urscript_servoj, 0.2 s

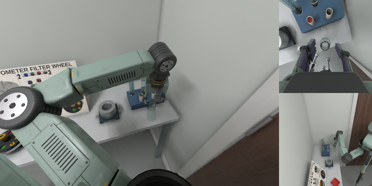R joints -87 104 67 130 78 92 112, 599 129 158, 24 10 -97, 38 -93 0, 60. Torso joints 590. Camera 231 35 545, 66 30 -68, 42 -91 0
servoj([-1.5205, 1.8169, 1.1647, 2.2604, 1.3631, 1.6141, 1.9538])
rq_move(127)
set_torso([0.590])

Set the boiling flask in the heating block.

servoj([-1.5234, 1.8152, 1.1650, 2.2629, 1.3643, 1.6136, 1.9537])
